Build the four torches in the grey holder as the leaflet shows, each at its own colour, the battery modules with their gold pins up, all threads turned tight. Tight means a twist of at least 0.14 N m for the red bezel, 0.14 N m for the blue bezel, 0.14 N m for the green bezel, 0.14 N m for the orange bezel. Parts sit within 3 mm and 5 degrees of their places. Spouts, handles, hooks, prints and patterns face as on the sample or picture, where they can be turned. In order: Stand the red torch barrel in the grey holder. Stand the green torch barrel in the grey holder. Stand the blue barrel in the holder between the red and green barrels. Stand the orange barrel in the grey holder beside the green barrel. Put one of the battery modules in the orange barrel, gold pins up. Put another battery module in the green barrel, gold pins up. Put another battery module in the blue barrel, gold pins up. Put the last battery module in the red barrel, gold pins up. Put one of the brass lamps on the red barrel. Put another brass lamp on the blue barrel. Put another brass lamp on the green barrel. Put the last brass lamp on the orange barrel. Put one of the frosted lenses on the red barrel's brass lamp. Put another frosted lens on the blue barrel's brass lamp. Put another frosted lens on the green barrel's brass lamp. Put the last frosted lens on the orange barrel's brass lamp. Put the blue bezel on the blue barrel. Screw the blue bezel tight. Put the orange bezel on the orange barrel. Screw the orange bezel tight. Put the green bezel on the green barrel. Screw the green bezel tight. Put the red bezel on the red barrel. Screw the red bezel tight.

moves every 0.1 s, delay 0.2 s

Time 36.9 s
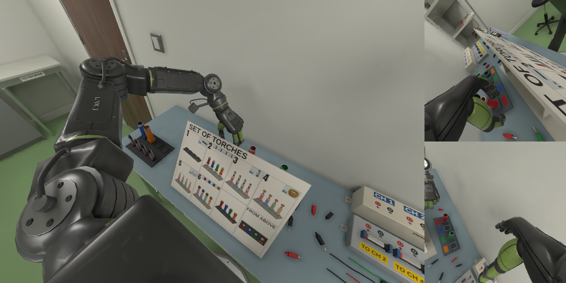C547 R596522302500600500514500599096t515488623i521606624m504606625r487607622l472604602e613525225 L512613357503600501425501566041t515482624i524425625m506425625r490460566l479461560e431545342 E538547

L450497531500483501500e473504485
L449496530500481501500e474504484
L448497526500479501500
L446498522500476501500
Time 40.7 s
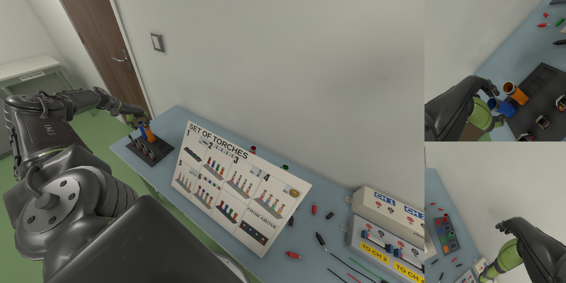C547 R596522302500600500514500599096t515488623i521606624m504606625r487607622l472604602e614525225 L408632402500600500424500435041t515481624i524425625m506425625r490460566l479461560e399556321 E538547

L501498498t500489500i499511500m500512500
Lt500495500i500505501m500505500
Lt501490498i500504499m500504498r500500499l500500499
Lt502478493i499509497m499510495r500500497l500500498
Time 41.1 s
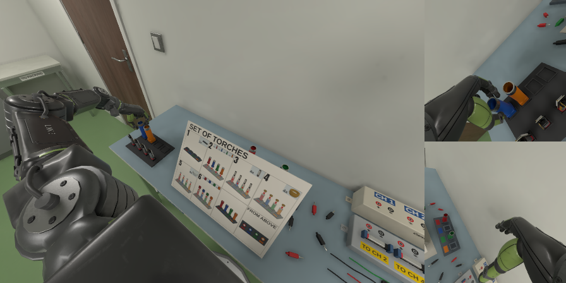C547 R596522302500600500514500599096t515488623i521606624m504606625r487607622l472604602e614525225 L408632402500600500424500436027t515475624i524432625m506433626r490460566l479461560e399555321 E538547

Lt502476492i498510497m499512495l501500497
Lt501484496i499506499m500510497r500500497
Lt501480494i499510498m500513496r500500497l501500497
Lt502476491i499512496m500515494r500500497
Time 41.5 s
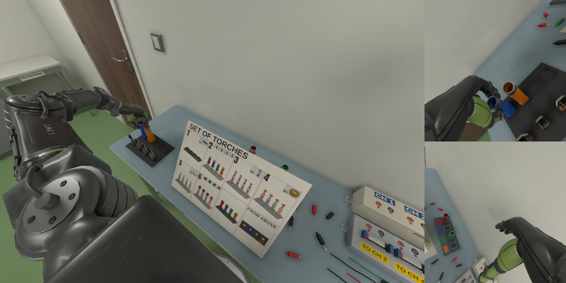C547 R596522302500600500514500599096t515488623i521606624m504606625r487607622l472604602e614525225 L408632402500600500424500435022t516470623i523434625m506433624r490460564l479461557e399556320 E538547

Lt502477492m500514495r500500497l500500498
L500494498t501479493i498509497m500512495r500500497l500500498
L500489498t501480493i498508498l500499498
L501483498t501481494i499507498m499511496r500499498l500499498
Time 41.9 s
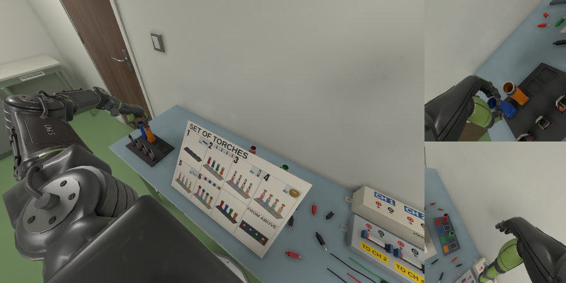C547 R596522302500600500514500599096t515488623i521606624m504606625r487607622l472604602e614525225 L408632402500600500424500436021t515471624i524436624m506434625r490460560l479461554e399556320 E538547

L501481498t501482494i499507498m499510496
L500487498t501480493i499508497m500511495r500499499l500499499
L501494498t501478492i498509497m500512495r499499499
Lt501476491i498511497m500513495l500499499
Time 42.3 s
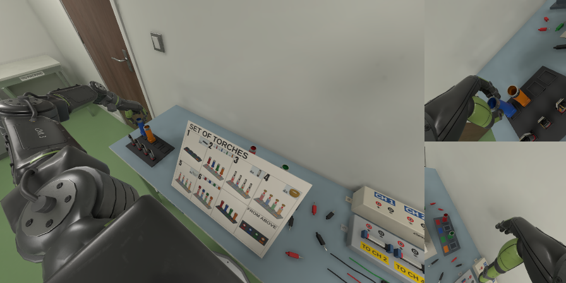C547 R596522302500600500514500599096t515488623i521606624m504606625r487607622l472604602e614525225 L408626402500600500424500435021t515471624i524435625m506433625r491460558l479460552e397556318 E538547

Lt502474490m500514494r500499499l500499499
L501497499i499512496r500499499
L506490503500504500500r500498499
L514483508500509500500t501476491i498511497m499514495
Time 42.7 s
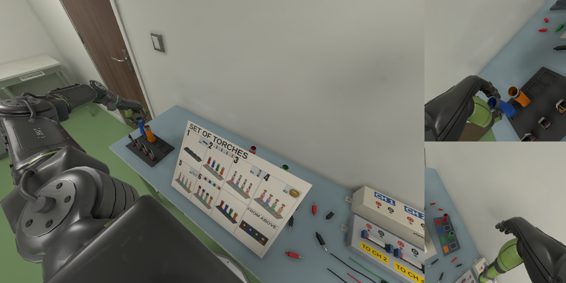C547 R596522302500600500514500599096t515488623i521606624m504606625r487607622l472604602e614525225 L408625402500600500424500436021t515470623i523435625m506433625r490459557l478458551e397556318 E538547

L531479512501517500500
L546478511501524500500t501478492i498509497m499513495
L555480499500524500500t502480493m500512495
L557482485500521500500t501481493i499509497
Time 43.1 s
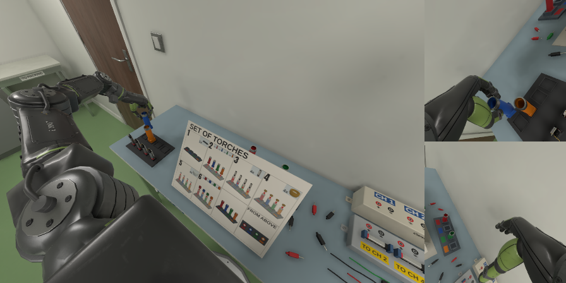C547 R597522302500600500514500599096t515488623i521606624m504606625r487607622l472604602e614525226 L418619407500600500413500451021t514470623i523435625m506433625r490457556l478458551e402554324 E538547

L555484475500517500500t501481494i499508498
L554486468500515500500
L553487466500514500500t502479493i498509497
L554489467500514499500
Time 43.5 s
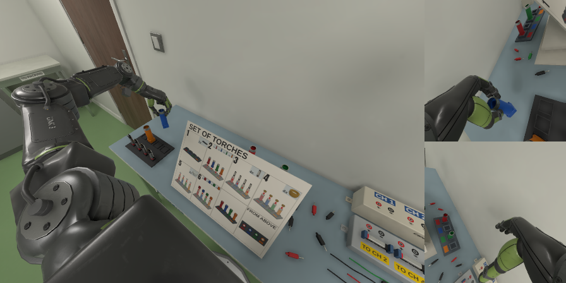C547 R596522302500600500514500599096t515488623i521606624m504606625r487607622l472604602e614525225 L442612400499600500402499480021t514471624i524435625m506433625r490457556l478458551e404552326 E538547

L555490469500515499500
L556491471500516500500
L557492472500517500500t502477492i499510497m500513495
L556494474499519499500
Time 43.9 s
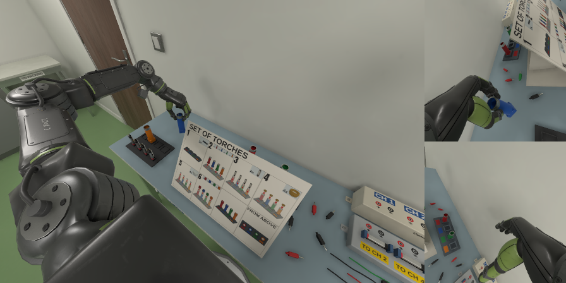C547 R596522302500600500514500599096t515488623i521606624m504606625r487607622l472604602e614525226 L466608386499600501400499503021t514471624i523435624m506433625r490457556l478458551e403551325 E538547

L557496473499520499500
L556498470500520500500
L554500466501520499500e532492519
L550503462500519499500e531492516
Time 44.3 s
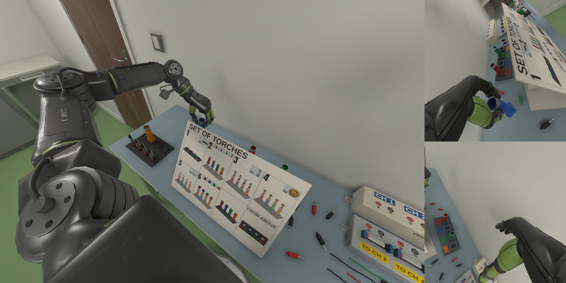C547 R596522302500600500514500599096t515488623i521606624m504606625r487607622l472604602e614525225 L491606374499600501405499531021t514471624i524435624m506433625r490457556l478458551e413549333 E538547

L548505459500518500500e534496516
L547507458500517500500e537497515
L549507460500516499500
L551509464500516499500
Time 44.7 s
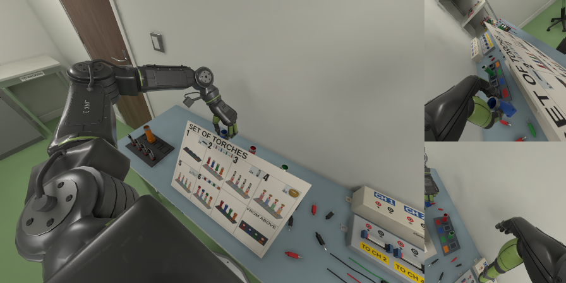C547 R596522302500600500514500599096t515488623i521606624m504606625r487607622l472604602e613525225 L512609358499600501418499557021t514471624i524435624m506433625r490457556l478458551e427546341 E538547

L554510474500516499500e559506512
L558511484500515499500e567508508
L557512495500513499500e567513502
L550514502501511500500e563515496
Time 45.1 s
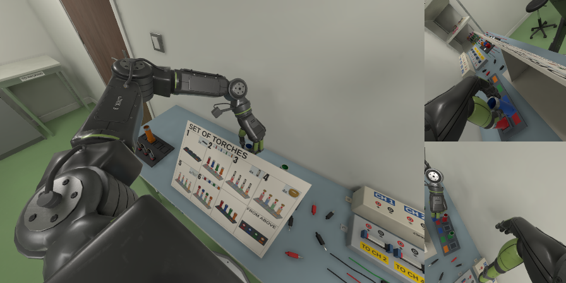C547 R596522302500600500514500599096t515488623i521606624m504606625r487607622l472604602e613524226 L536614345500600501435500576021t514471624i524435624m506433625r490457556l478458551e448546346 E538547

L534515503501507500500e547516495
L518514502500504499500e528512495
Re500501502 L506508501e512508497
hold
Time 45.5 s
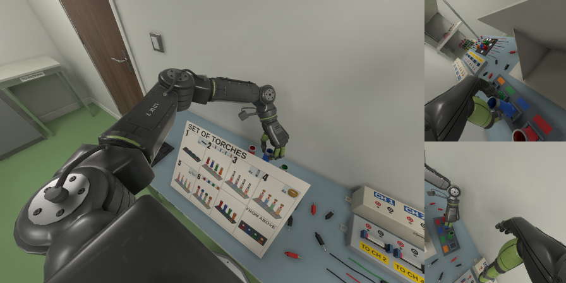C547 R596522302500600500514500599096t515488623i521606624m504606625r487607622l472604602e612524225 L554620345500600501446499584021t514471624i524435624m506433625r490457556l478458551e473552345 E538547

hold
hold
L499499500
hold
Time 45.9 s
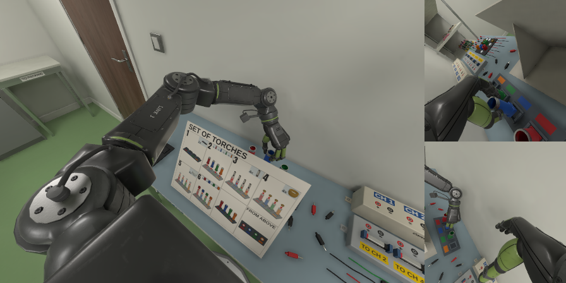C547 R596522302500600500514500599096t515488623i521606624m504606625r487607622l472604602e613525226 L556622345501600501447500585021t514471624i524435624m506433625r490457556l478458551e477554345 E538547

L499500499501499500500
L498503500500497500500
L497505500500497499500
L498506499
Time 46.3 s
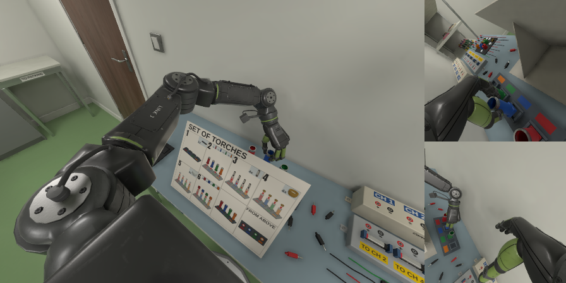C547 R596522302500600500514500599096t515488623i521606624m504606625r487607622l472604602e613525226 L555623345501600501446499584021t514471624i524435624m506433625r490457556l478458551e476554345 E538547

L499506499
L499507499
L499507499
L499507499
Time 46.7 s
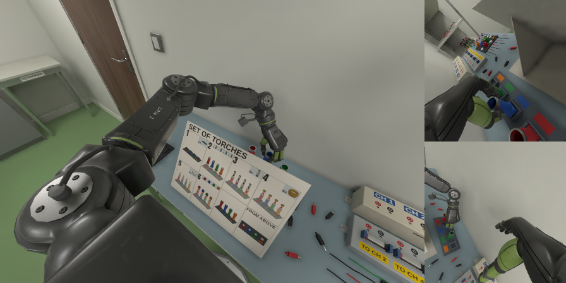C547 R596522302500600500514500599096t515488623i521606624m504606625r487607622l472604602e613525226 L555626346502600501444500583021t514471624i524435624m506433625r490457556l478458551e475556345 E538547

L499506499
L499506499
L499504499
hold
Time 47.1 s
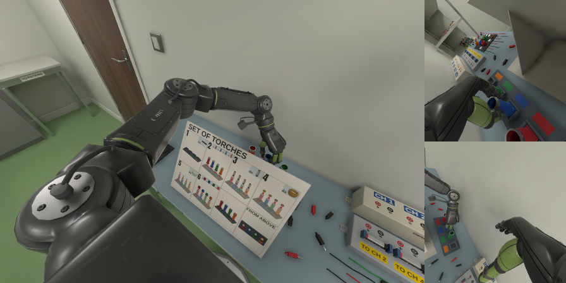C547 R596522302500600500514500599096t515488623i521606624m504606625r487607622l472604602e613525226 L555629346502600501444500583021t514471624i524435624m506433625r490457556l478458551e476558345 E538547

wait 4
L498499500
hold
hold
hold
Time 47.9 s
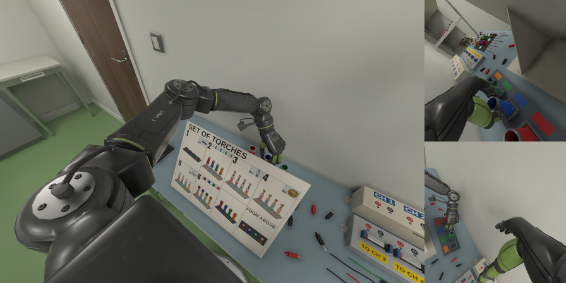C547 R596522302500600500514500599096t515488623i521606624m504606625r487607622l472604602e613525226 L555630346502600501444500583021t514471624i524435624m506433625r490457556l478458551e476559345 E538547

Lt501489497i499505499m500506498
Lt500501500i500501500m500501500
Lt500502500i500498500m500498500
L498497499t500503500i500496500m500496500
L498488499t500508500i500491500m500491500r500501502l500501501
L498477500500499500500t500509500i500491500m500492500r500503503l501503503e500487502
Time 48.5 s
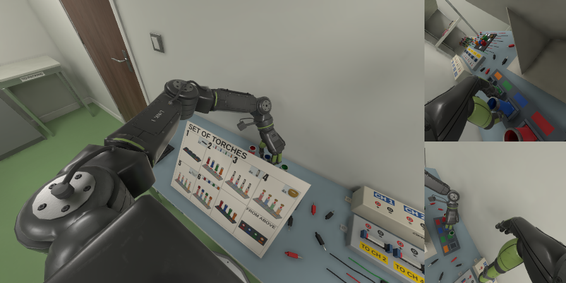C547 R596522302500600500514500599096t515488623i521606624m504606625r487607622l472604602e613525226 L555630346502600501444500583026t514473624i524434625m506431625r490457556l478458551e476559345 E538547

L491472503500495500500t500506500i500495500m500496500r500502506l501502505e487482503
L480471507500489500500m500501500r500501504e473483505
L465475516500480500500m500501500l500500502e455482505
L451483522499473500500r500500502l500500502e439484501
